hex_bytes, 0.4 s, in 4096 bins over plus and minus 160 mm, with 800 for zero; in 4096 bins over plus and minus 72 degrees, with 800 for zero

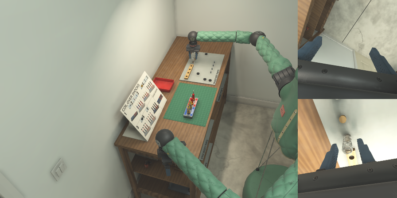R 228 1330 1939, 0 100 0, 93 0 -35, 44. L -46 1165 763, 0 100 0, -3 0 -100, 110. Base. Camera 1395, -8 67 73, 99 12 0

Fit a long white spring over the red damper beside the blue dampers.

8007FC7FA7FF7FE7F3FF6800800800800800800000800800800
